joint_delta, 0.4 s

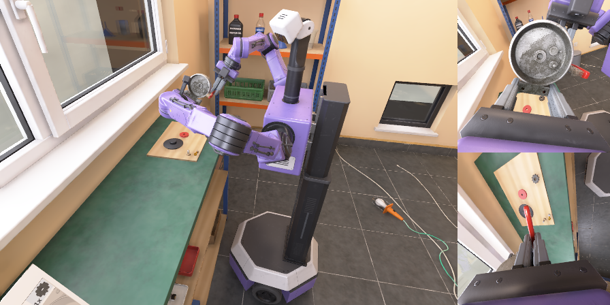R joints 143 37 86 119 -38 -90 22, 379 -20 1102, 45 25 -86, -89 7 -45, 8. L joints 156 53 34 115 34 -54 78, 448 73 1096, 4 -96 -27, -89 8 -45, 57. Torso joints 620. Base. Camera 19 1017 1528, 22 -79 -57, -96 -28 2

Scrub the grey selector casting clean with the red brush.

R507502493501499506502492 L512501484509511488548490
